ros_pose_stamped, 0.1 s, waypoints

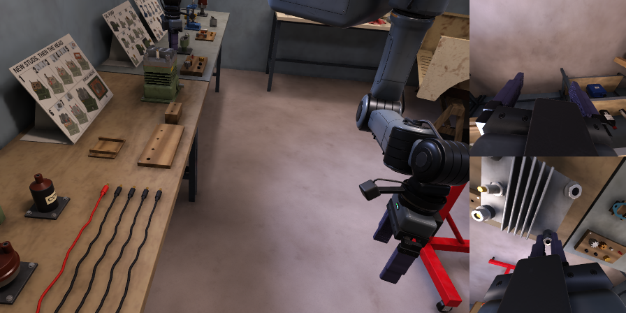R -52 -738 212, 0 0 -100, -25 -97 0, 16. L 361 441 192, 13 -4 -99, 87 48 9, 94. Base. Camera 880 488 673, -63 -54 -57, -69 72 8
right_pose: {position: {x: -0.0521, y: -0.7378, z: 0.2120}, orientation: {x: 0.992, y: -0.124, z: -0.002, w: 0.001}}
right_gripper: {position: 0.0163}
left_pose: {position: {x: 0.3609, y: 0.4409, z: 0.1922}, orientation: {x: 0.510, y: 0.857, z: 0.016, w: 0.064}}
left_gripper: {position: 0.0940}
base: {forward: 0.0000, left: 0.0000, turn_left: 0.000}

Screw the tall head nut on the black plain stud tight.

right_pose: {position: {x: -0.0513, y: -0.7383, z: 0.2128}, orientation: {x: 0.940, y: -0.340, z: -0.002, w: 0.000}}
right_gripper: {position: 0.0003}
left_pose: {position: {x: 0.3612, y: 0.4410, z: 0.1927}, orientation: {x: 0.510, y: 0.857, z: 0.016, w: 0.064}}
base: {forward: -0.0001, left: 0.0005, turn_left: 0.000}
